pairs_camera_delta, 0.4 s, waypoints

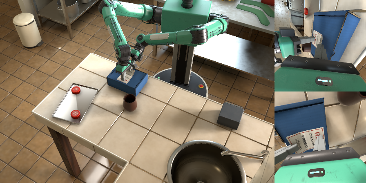R -89 -83 1821, -5 75 66, -49 56 -67, 0. L -49 -147 1864, -41 91 -6, 29 20 93, 0. Base. Camera 1404, -2 -66 -75

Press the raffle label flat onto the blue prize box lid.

R: position x=-1 y=+3 z=+4 rotation rx=+0.2 ry=-0.1 rz=+0.0 | L: position x=+0 y=+0 z=+0 rotation rx=+0.0 ry=+0.0 rz=-0.2 grip=+13 | base forward=+0 left=+0 turn_left=+0.0
